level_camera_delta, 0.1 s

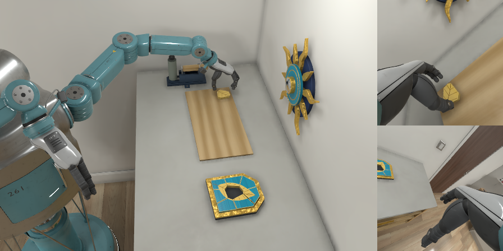R -278 647 490, 0 100 0, 71 0 -71, 96, tips 15 -12 123, 21 106 124, 4 106 125. L 131 904 1153, 0 100 -1, -99 0 -15, 64, tips 15 -8 124, 24 -86 125, 6 -87 125. Camera 966, -1 70 71, 100 2 0

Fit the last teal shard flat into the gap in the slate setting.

R500500500500500500500 L499509504500500500501t500500500i500500500m500501500
